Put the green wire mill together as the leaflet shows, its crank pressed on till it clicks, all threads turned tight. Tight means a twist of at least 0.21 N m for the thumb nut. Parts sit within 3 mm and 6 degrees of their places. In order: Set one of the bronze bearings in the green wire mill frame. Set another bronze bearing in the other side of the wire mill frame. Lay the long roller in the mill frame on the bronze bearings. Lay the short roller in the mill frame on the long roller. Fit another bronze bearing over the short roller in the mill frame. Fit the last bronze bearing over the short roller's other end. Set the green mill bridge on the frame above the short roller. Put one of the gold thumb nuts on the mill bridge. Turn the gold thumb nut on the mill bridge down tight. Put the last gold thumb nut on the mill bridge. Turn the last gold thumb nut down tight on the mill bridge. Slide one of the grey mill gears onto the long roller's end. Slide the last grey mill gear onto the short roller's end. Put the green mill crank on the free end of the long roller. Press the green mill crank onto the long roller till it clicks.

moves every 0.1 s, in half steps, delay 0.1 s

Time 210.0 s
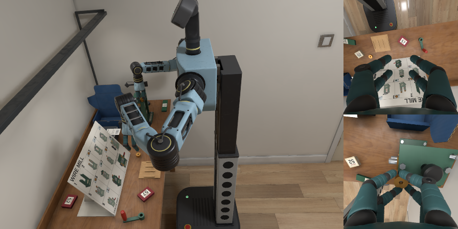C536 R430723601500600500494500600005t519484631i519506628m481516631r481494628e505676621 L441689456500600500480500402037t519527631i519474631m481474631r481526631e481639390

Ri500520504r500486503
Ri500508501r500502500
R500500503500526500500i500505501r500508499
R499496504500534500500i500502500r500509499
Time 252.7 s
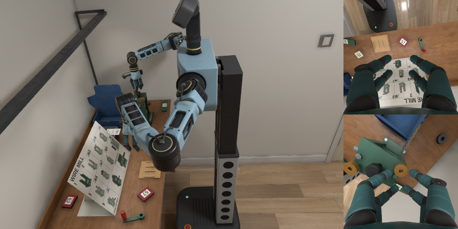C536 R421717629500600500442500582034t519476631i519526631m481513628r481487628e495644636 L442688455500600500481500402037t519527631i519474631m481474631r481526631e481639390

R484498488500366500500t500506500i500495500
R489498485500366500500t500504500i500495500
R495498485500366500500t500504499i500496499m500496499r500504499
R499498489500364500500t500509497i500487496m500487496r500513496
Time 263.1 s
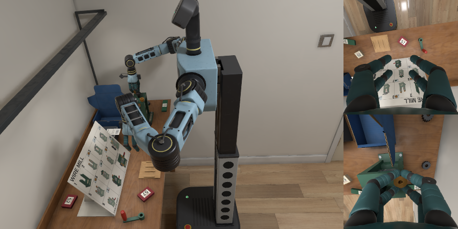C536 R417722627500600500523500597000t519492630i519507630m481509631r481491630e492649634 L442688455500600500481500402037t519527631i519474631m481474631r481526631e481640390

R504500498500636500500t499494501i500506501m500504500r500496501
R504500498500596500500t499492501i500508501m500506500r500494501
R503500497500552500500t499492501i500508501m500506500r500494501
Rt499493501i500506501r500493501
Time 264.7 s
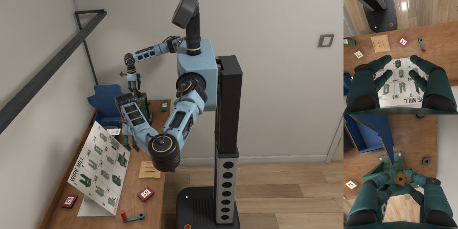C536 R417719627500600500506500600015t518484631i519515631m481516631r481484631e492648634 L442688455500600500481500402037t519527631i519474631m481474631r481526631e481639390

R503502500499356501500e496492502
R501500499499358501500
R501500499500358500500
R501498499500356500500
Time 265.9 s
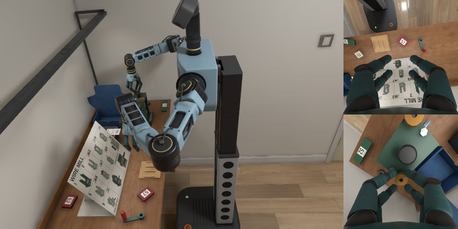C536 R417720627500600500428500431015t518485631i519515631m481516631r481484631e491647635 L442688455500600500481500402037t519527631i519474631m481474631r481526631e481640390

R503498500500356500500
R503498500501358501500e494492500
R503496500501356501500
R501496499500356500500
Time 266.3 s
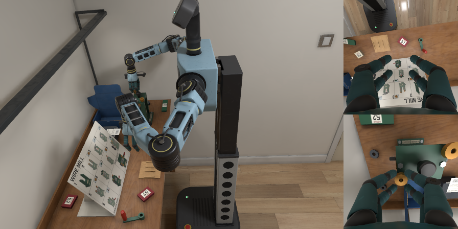C536 R417719627500600500503500400015t518485631i519515631m481516631r481484631e491647635 L442688455500600500481500402037t519527631i519474631m481474631r481526631e481640390

R504498498500356500500
R501500499500358500500
R503504500500358500500
R503508500501382501500t500505500i500496500m500495500r500505500
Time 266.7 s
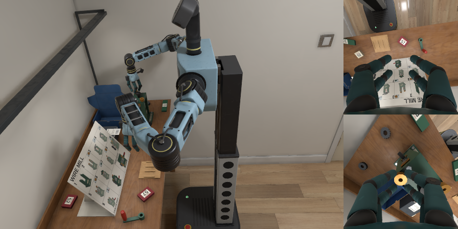C536 R417720627500600500582500443015t518485631i519515631m481516631r481484631e491646635 L442688455500600500481500402037t519527631i519474631m481474631r481526631e481639390

R503512500501426501500
R503512497500492500500i500496500
R503508497500560500500t500504498i500494498m500494498r500507497
R503504500500608500500t500509495i500487493m500486493r500515492
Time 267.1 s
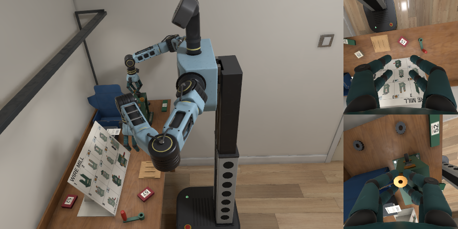C536 R417721627500600500594500466007t518489631i519512631m481512631r481488631e491646635 L442688455500600500481500402037t519527631i519474631m481474631r481526631e481639390

R503502500500634500500t500512494i500483492m500482491r500518491
R503500500500642500500r500516492
R503498500500644500500t500513493i500481489m500479488r500521488e497496500
R503498500500642500500t500514493i500479488m500478487r500522487
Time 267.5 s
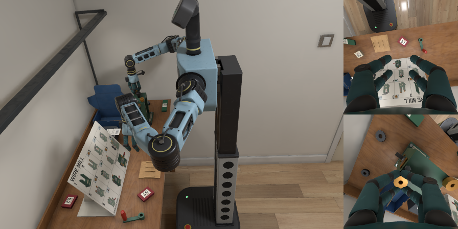C536 R417722627500600500545500411000t519492629i519507629m481508629r481492629e491647634 L442688455500600500481500402037t519527631i519474631m481474631r481526631e481639390

R503498500500642500500t500513493i500480488m500479487
R503498500500644500500m500480488r500520488
R503498500500644500500t499510494i500481489
R504498501500644500500t499508495i500483490m500482489r500519489
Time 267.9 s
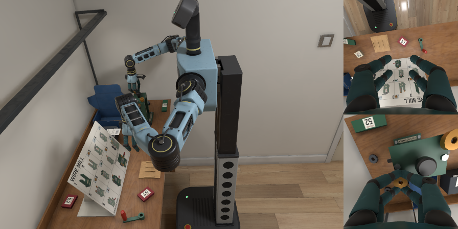C536 R417722627500600500465500406000t520496628i519506628m481507629r481493629e491647634 L442688455500600500481500402037t519527631i519474631m481474631r481526631e481639390

R504498501500644500500t499508496m500482490r500518490
R504498501500644500500
R506498500500644500500t499511495i500480489m500479488r500521488
R506498500500644500500
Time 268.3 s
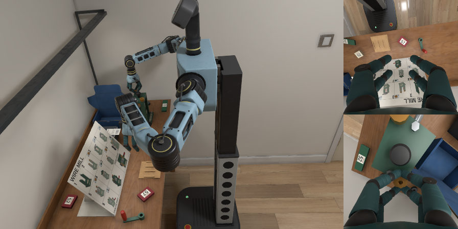C536 R417722627500600500407500463000t520495628i519506628m481507629r481493629e491647634 L442688455500600500481500402037t519527631i519474631m481474631r481526631e481639390

R506498500500644500500
R506498500500644500500i500481489m500480489r500520489
R506498500500644500500t499510495i500482490m500481490r500519490
R504498498500644500500t499509496i500483491m500482491r500517491e499500499
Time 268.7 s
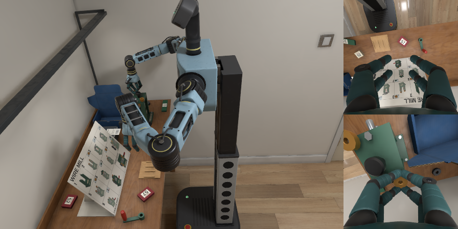C536 R417722627500600500410500544000t520495628i519507629m481507629r481494629e491648634 L442688455500600500481500402037t519527631i519474631m481474631r481526631e481639390

R504498498500644500500t499508496i500484491m500483491r500516491
R504498498500642500500t499507497i500485493m500484492r500515492
R504498498500642500500t499506497i500487494m500486493r500513493
R504498498500644500500t499506498i500488495m500487494r500512494
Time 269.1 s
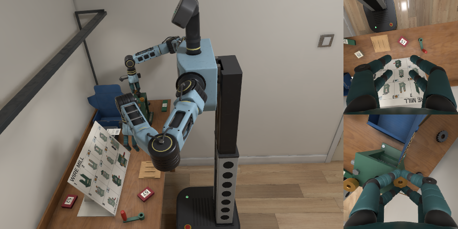C536 R417722627500600500482500598000t520495628i519507629m481507629r481494629e491649634 L442688455500600500481500402037t519527631i519474631m481474631r481526631e481639390

R504498498500644500500t499505498i500490495m500489495r500511495
R504498498500644500500t499504499i500491496m500490496r500510496
R504500498500644500500t499498500i500498498m500497498r500503498
R504500498500618500500t499492502i500506501m500505501r500495501
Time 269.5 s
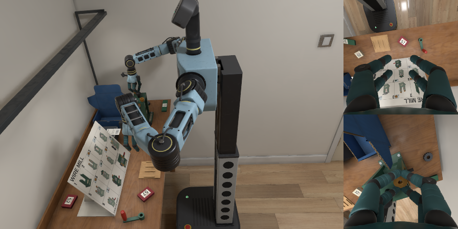C536 R417722627500600500561500579000t520494629i519507629m481508630r481492630e492650634 L442688455500600500481500402037t519527631i519474631m481474631r481526631e481639390

R503500500500574500500t499490502i500509502m500508501r500492501
Rt499490503i500510503m500508502r500492502
R501500499t498492501i500509502r500492501
Rt499497501i500503501m500502501r500494502
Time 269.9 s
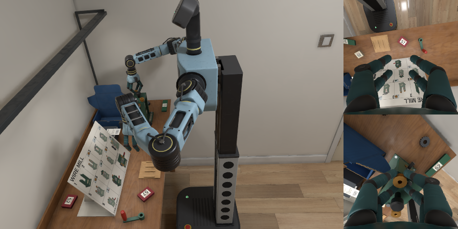C536 R417722627500600500583500556014t519484631i519515631m481514631r481486631e492650634 L442688455500600500481500402037t519527631i519474631m481474631r481526631e481639390

Rt500501500r500499500
R503496500i500499500r500501500
R503490500i500499500
R503484500500492500500
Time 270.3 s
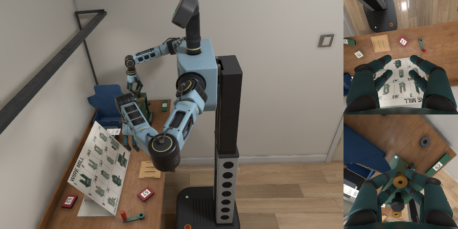C536 R417722627500600500583500556016t519484631i519516631m481516631r481483631e492650634 L442688455500600500481500402037t519527631i519474631m481474631r481526631e481639390

R501482499500454500500e497488503
R501484499500410500500
R501490499501376501500
R503496500501362501500
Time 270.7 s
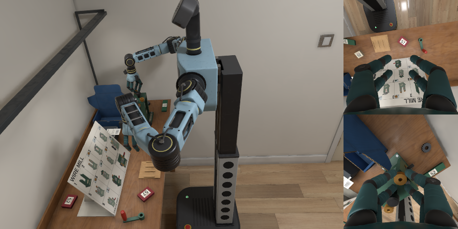C536 R417720627500600500562500578015t519484631i519516631m481516631r481484631e492649634 L442688455500600500481500402037t519527631i519474631m481474631r481526631e481639390

R503500500500358500500
R503502500500356500500
R501502499500356500500
R501500499500356500500
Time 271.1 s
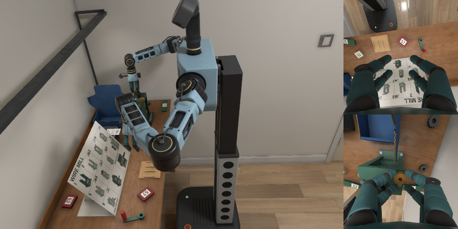C536 R417720627500600500485500599015t519484631i519516631m481516631r481484631e492648634 L442688455500600500481500402037t519527631i519474631m481474631r481526631e481639390

R501500499500358500500
R504498498500358500500
R503498500500358500500
R503498500500356500500
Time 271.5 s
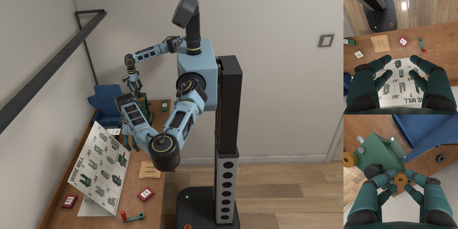C536 R417720627500600500417500556015t519484631i519516631m481516631r481484631e492648634 L442688455500600500481500402037t519527631i519474631m481474631r481526631e481639390

R501498499500356500500e494494500
R501498499500356500500
R501498499500356500500
R501498499500356500500
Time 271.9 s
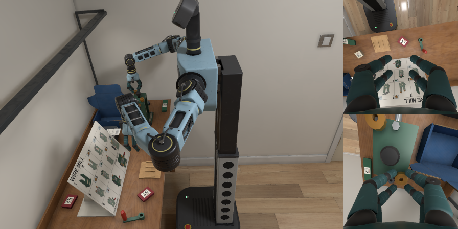C536 R417720627500600500403500476015t519484631i519516631m481516631r481484631e492647635 L442688455500600500481500402037t519527631i519474631m481474631r481526631e481639390

R501500499500356500500
R503500500500358500500
R503500500500358500500
R503498500500358500500
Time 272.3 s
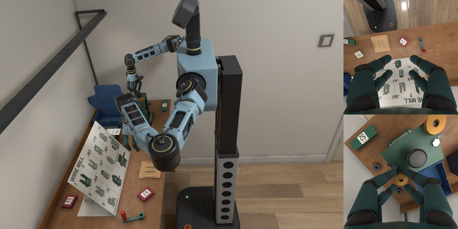C536 R417720627500600500453500412015t519484631i519516631m481516631r481484631e491647635 L442688455500600500481500402037t519527631i519474631m481474631r481526631e481639390

R501496499500356500500
R503496497500356500500
R503496497500356500500
R501498499500356500500
